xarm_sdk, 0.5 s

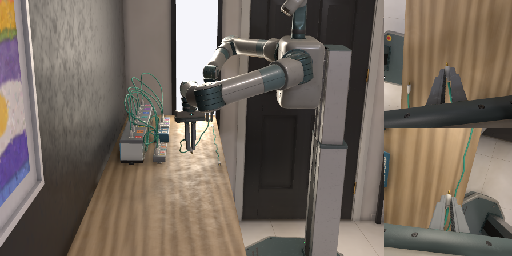R 460 -289 127, 2 -10 -100, -98 -17 0, 12. L 517 185 127, -4 9 -99, 93 38 0, 12. Base. Camera 335 2200 827, 8 -95 -29, -100 -9 1
right.set_servo_cartesian([460.2, -288.5, 126.7, -179.9, -5.6, -80.0])
right.set_gripper_position(77)
left.set_servo_cartesian([517.5, 185.4, 127.1, 179.9, -5.8, 112.2])
left.set_gripper_position(77)
base.move(0.0, 0.0, 0.0)

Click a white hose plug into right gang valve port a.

right.set_servo_cartesian([459.8, -287.8, 127.1, -179.9, -5.8, -80.0])
right.set_gripper_position(0)
left.set_servo_cartesian([517.1, 186.0, 127.2, 179.9, -5.6, 112.2])
left.set_gripper_position(0)
base.move(-12.7, -114.3, -6.0)
